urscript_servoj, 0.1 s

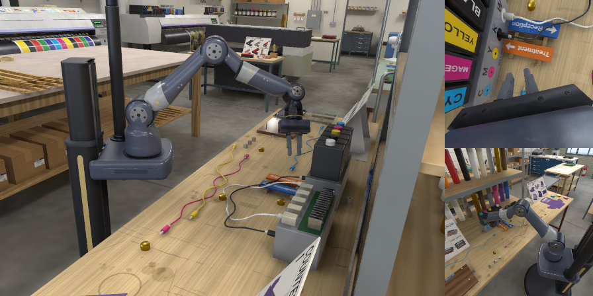R joints 6 53 58 -32 70 97, 631 -168 97, -2 -49 -87, -100 3 0, 24. Torso joints 523. Base. Camera 249 -1365 585, 9 93 -37, 100 -8 4
servoj([0.1004, 0.9293, 1.0087, -0.5522, 1.2199, 1.7010])
rq_move(199)
set_torso([0.523])
set_base([0.000, 0.000, 0.0000])

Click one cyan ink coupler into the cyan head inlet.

servoj([0.0567, 1.0393, 0.8242, -0.5098, 1.4217, 1.9007])
set_base([0.000, 0.000, 0.0001])
